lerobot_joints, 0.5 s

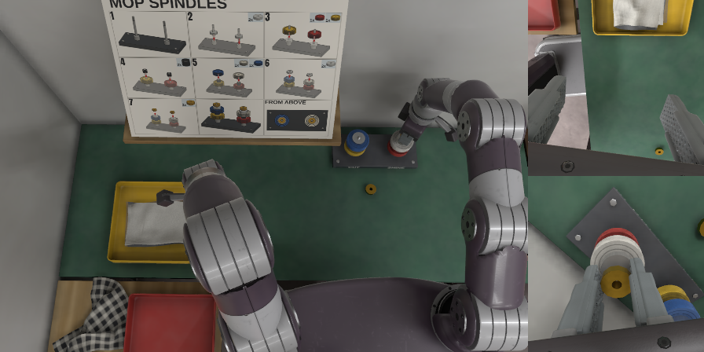R joints 4 60 9 78 -1 33 -56, 535 -226 130, 0 -1 -100, -79 61 0, 28. L joints 17 5 14 133 0 29 -123, 307 266 309, -1 0 -100, 96 -27 -1, 93. Torso joints 836. Base. Camera 55 184 1287, 32 -2 -95, -8 -100 -1
{"right_j1.pos": 4.3, "right_j2.pos": 60.3, "right_j3.pos": 8.6, "right_j4.pos": 78.1, "right_j5.pos": -0.7, "right_j6.pos": 33.1, "right_j7.pos": -56.3, "right_grip.pos": 30, "left_j1.pos": 17.5, "left_j2.pos": 5.2, "left_j3.pos": 14.0, "left_j4.pos": 132.6, "left_j5.pos": 0.1, "left_j6.pos": 28.5, "left_j7.pos": -123.0, "left_grip.pos": 99, "t1.pos": 835.7, "forward.pos": 0.0, "left.pos": 0.0, "turn_left.pos": 0.0}

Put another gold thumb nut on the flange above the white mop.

{"right_j1.pos": 4.3, "right_j2.pos": 60.7, "right_j3.pos": 8.7, "right_j4.pos": 77.9, "right_j5.pos": -0.7, "right_j6.pos": 32.9, "right_j7.pos": -56.3, "right_grip.pos": 0, "left_j1.pos": 17.5, "left_j2.pos": 5.2, "left_j3.pos": 14.0, "left_j4.pos": 132.6, "left_j5.pos": 0.1, "left_j6.pos": 28.5, "left_j7.pos": -123.0, "left_grip.pos": 99, "t1.pos": 835.7, "forward.pos": 0.0, "left.pos": -0.1, "turn_left.pos": 0.0}
